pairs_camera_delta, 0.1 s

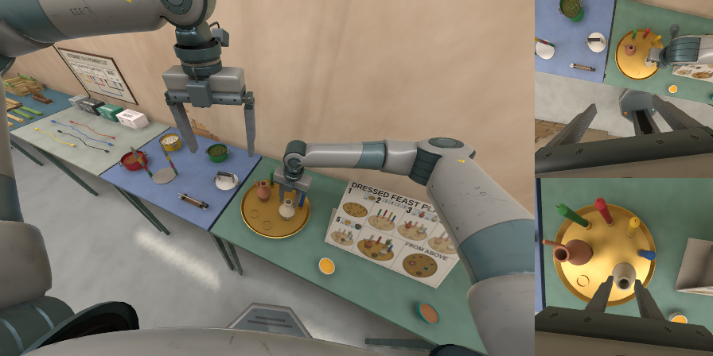R 87 99 741, 0 66 75, 90 33 -28, 49. L -107 -71 421, 0 66 75, 99 7 -7, 128. Base. Camera 740, 0 -66 -75

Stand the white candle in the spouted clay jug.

R: position x=+14 y=-24 z=-19 rotation rx=-0.1 ry=+0.1 rz=-0.4 | L: position x=+0 y=+0 z=+0 rotation rx=+0.1 ry=+0.0 rz=+0.0 | base forward=+0 left=+0 turn_left=+0.0
